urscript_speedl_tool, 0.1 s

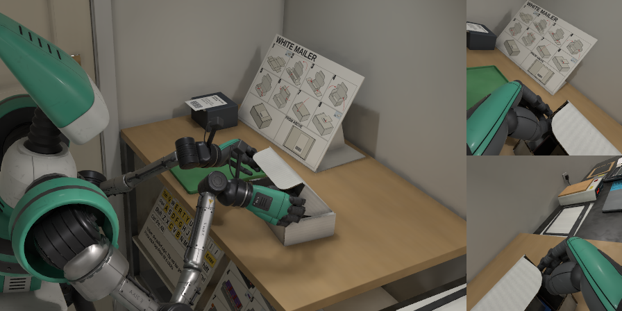R 169 898 1421, 60 46 65, 74 0 -68, 0, tips 15 40 125, 21 57 126, 4 54 125, -13 57 121, -27 51 109. L 93 901 1606, 89 46 -6, -7 0 -100, 0, tips 16 -38 125, 22 -54 127, 4 -53 125, -13 -58 121, -28 -50 109. Base. Camera 1834, 1 48 88, 100 -2 0

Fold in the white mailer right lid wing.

speedl(in_tool([-0.006, 0.004, -0.005, 0.10, -0.02, -0.05]), a=5) # right
rq_move(255) # right
set_thumb([0.000, 0.000, 0.000]) # right
set_index([0.002, -0.011, -0.007]) # right
set_middle([0.000, 0.000, 0.000]) # right
set_ring([-0.001, -0.012, 0.004]) # right
set_little([0.000, 0.000, 0.000]) # right
speedl(in_tool([-0.011, -0.005, -0.007, -0.09, 0.01, 0.01]), a=5) # left
rq_move(255) # left
set_thumb([0.000, 0.000, 0.000]) # left
set_index([0.000, 0.000, 0.000]) # left
set_middle([0.000, 0.000, 0.000]) # left
set_ring([0.000, 0.000, 0.000]) # left
set_little([0.000, 0.000, 0.000]) # left
set_base([0.000, 0.000, 0.00])
